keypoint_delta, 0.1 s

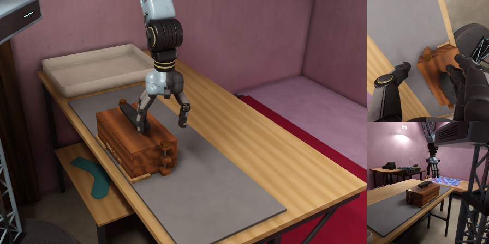R -48 673 1152, -1 100 0, -100 -1 -7, 92, tips 0 -57 182, 30 74 182, 0 58 184, -30 74 182. Camera 891, 1 51 86, 100 -2 0

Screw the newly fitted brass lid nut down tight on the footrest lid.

R500500500560500504440500496t500467496i500542482m500532494r500542482
